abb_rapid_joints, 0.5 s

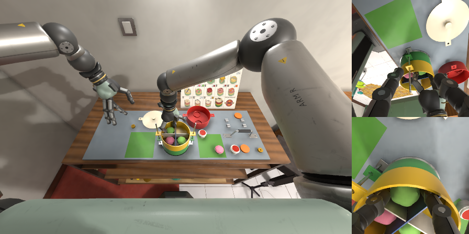R joints 109 -3 -128 88 -52 24 -133, 501 31 129, -7 -1 -100, 70 -71 -5, 44, tips 0 -39 144, 23 93 137, 0 22 157, -23 93 137. L joints 124 51 -125 103 -64 37 -61, 510 237 282, -10 -36 -93, 90 -42 6, 45, tips 0 44 145, 23 -92 137, 0 -18 157, -23 -92 137. Torso joints 800. Base. Head 0 52. Camera 131 2 700, 61 0 -79, 0 -100 0
T_ROB_R: MoveAbsJ [108.8,-3.1,-127.8,87.9,-52.0,24.0,-133.3], vmax, fine, tool0;
T_ROB_R: g_MoveTo 43.6;
T_ROB_R: Set_thumb [0.0,-38.9,144.4];
T_ROB_R: Set_index [23.0,92.6,136.9];
T_ROB_R: Set_middle [0.0,22.4,157.2];
T_ROB_R: Set_ring [-23.0,92.7,136.6];
T_ROB_L: MoveAbsJ [124.4,50.8,-124.9,103.3,-63.9,36.6,-61.2], vmax, fine, tool0;
T_ROB_L: g_MoveTo 44.8;
T_ROB_L: Set_thumb [0.0,44.5,145.0];
T_ROB_L: Set_index [23.0,-92.4,137.0];
T_ROB_L: Set_middle [0.0,-18.0,156.9];
T_ROB_L: Set_ring [-23.0,-92.3,136.6];
Set_torso [800.3];
Set_base [0.0,0.0,0.0];
Set_head [-0.1,52.0];

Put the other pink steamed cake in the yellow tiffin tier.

T_ROB_R: MoveAbsJ [114.2,-1.5,-124.9,90.4,-54.6,27.9,-132.8], vmax, fine, tool0;
T_ROB_R: Set_thumb [0.0,-38.1,144.3];
T_ROB_R: Set_index [23.0,92.8,136.7];
T_ROB_R: Set_middle [0.0,22.6,157.4];
T_ROB_L: Set_thumb [0.0,44.8,145.3];
T_ROB_L: Set_index [23.0,-92.2,137.0];
T_ROB_L: Set_middle [0.0,-18.4,157.1];
T_ROB_L: Set_ring [-23.0,-91.9,137.3];
Set_head [0.0,52.0];
